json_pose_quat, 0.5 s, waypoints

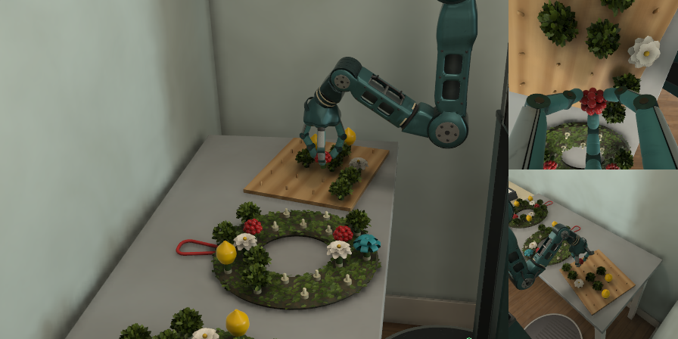R 362 -82 952, 0 -1 -100, -83 55 0, 36, tips 0 -26 151, 23 13 152, -23 13 152. Base. Camera 331 1445 1695, 12 -88 -45, -99 -10 -7
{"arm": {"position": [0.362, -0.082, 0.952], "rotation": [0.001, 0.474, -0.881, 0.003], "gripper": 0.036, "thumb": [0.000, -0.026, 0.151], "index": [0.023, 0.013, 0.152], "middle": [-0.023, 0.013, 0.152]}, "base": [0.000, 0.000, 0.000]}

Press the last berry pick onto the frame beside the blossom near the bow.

{"arm": {"position": [0.339, 0.105, 0.978], "rotation": [0.001, 0.545, -0.839, 0.000], "gripper": 0.021, "thumb": [0.000, -0.003, 0.140], "index": [-0.007, -0.004, 0.133], "middle": [0.007, -0.004, 0.133]}}
